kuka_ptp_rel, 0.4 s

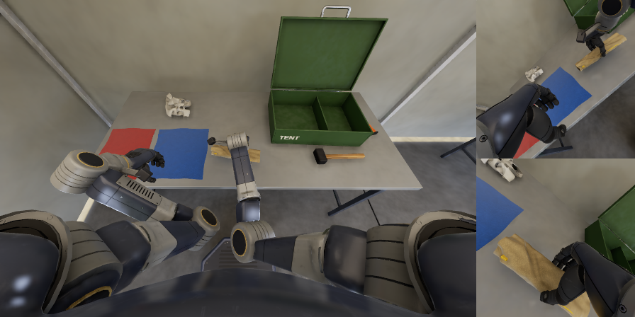R joints -63 40 58 71 -44 -57 17, 561 8 89, 1 0 -100, 100 -9 1, 53, tips 17 2 124, 20 70 125, 4 69 125, -13 68 122, -28 74 109. L joints -36 29 77 132 2 -115 -53, 364 284 235, 0 0 -100, -99 15 0, 43, tips 15 -18 124, 21 -76 125, 4 -76 125, -13 -77 121, -28 -79 110. Torso joints 657. Base. Head 0 57. Camera 103 1 725, 54 0 -84, 0 -100 0

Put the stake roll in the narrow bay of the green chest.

R: PTP_REL {A1 -0.02, A2 -0.01, A3 -0.03, A4 0.08, A5 0.02, A6 -0.07, A7 -0.02}
R: GRIP(38.4)
R: SET_little({little_x -0.1, little_y -1.0, little_z 0.0})
L: GRIP(43.3)
